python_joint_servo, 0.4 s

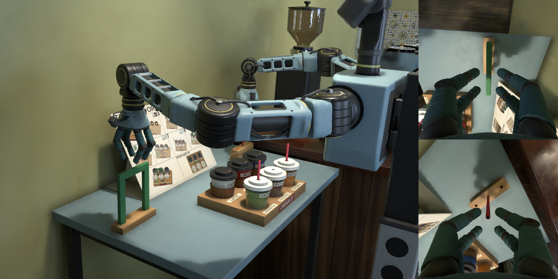R joints 106 43 -114 70 -75 82 -31, 575 -306 164, 0 0 -100, -57 -82 0, 22, tips 18 -19 131, 19 19 131, -19 19 131, -19 -19 131. L joints 84 53 -70 70 -99 103 18, 555 390 207, 0 0 -100, 100 5 0, 28, tips 19 22 131, 19 -22 131, -19 -22 131, -19 22 131. Torso joints 706. Base. Camera -223 1230 612, 51 -81 -30, -84 -54 4
right.servo_j([1.842, 0.746, -1.985, 1.221, -1.305, 1.427, -0.544])
right.gripper.move(0.022)
right.move_thumb(0.018, -0.019, 0.131)
right.move_index(0.019, 0.019, 0.131)
right.move_middle(-0.019, 0.019, 0.131)
right.move_ring(-0.019, -0.019, 0.131)
left.servo_j([1.467, 0.926, -1.217, 1.216, -1.730, 1.796, 0.310])
left.gripper.move(0.028)
left.move_thumb(0.019, 0.022, 0.131)
left.move_index(0.019, -0.022, 0.131)
left.move_middle(-0.019, -0.022, 0.131)
left.move_ring(-0.019, 0.022, 0.131)
torso.move(0.706)
base.move(0.000, 0.000, 0.000)

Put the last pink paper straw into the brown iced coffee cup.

right.servo_j([1.831, 0.746, -1.987, 1.221, -1.309, 1.413, -0.544])
right.move_thumb(0.018, -0.020, 0.131)
right.move_ring(-0.019, -0.018, 0.131)
